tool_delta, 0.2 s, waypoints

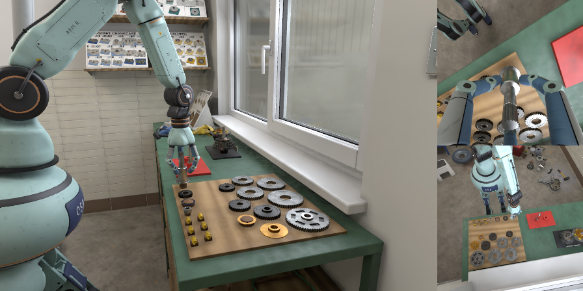R -131 323 918, 0 100 1, 72 0 70, 36, tips 0 -25 147, 23 13 147, -23 13 147. Base. Camera 403, 0 26 97, 100 2 0

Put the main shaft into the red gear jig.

R500500501500500500479t500509500i490494500m510494500 B500500500
